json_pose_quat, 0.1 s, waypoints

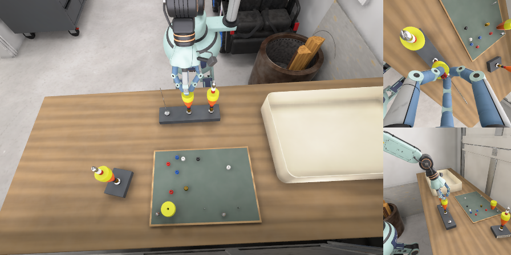R 434 -37 185, 34 -3 -94, 40 -90 17, 14, tips 0 -15 147, 12 7 145, -14 8 146. Base. Camera 842 -24 689, -46 -1 -89, 5 100 -4
{"arm": {"position": [0.434, -0.037, 0.185], "rotation": [0.051, 0.961, 0.215, 0.166], "gripper": 0.014, "thumb": [0.000, -0.015, 0.147], "index": [0.012, 0.007, 0.145], "middle": [-0.014, 0.008, 0.146]}, "base": [0.000, 0.000, 0.000]}

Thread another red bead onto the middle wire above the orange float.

{"arm": {"position": [0.438, -0.038, 0.189], "rotation": [0.053, 0.960, 0.215, 0.170], "gripper": 0.011, "thumb": [0.000, -0.013, 0.146], "index": [0.011, 0.006, 0.146], "middle": [-0.012, 0.006, 0.146]}}
